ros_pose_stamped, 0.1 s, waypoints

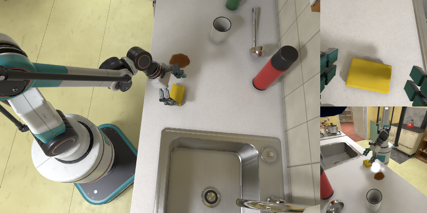R 512 -131 950, 35 -51 -79, -82 -58 0, 120. Camera 207 -381 1897, 20 25 -95, 77 -64 0
pose: {position: {x: 0.5116, y: -0.1306, z: 0.9498}, orientation: {x: 0.839, y: -0.435, z: 0.290, w: 0.151}}
gripper: {position: 0.1199}

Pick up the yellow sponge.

pose: {position: {x: 0.5107, y: -0.1308, z: 0.9325}, orientation: {x: 0.839, y: -0.434, z: 0.290, w: 0.151}}
gripper: {position: 0.1148}
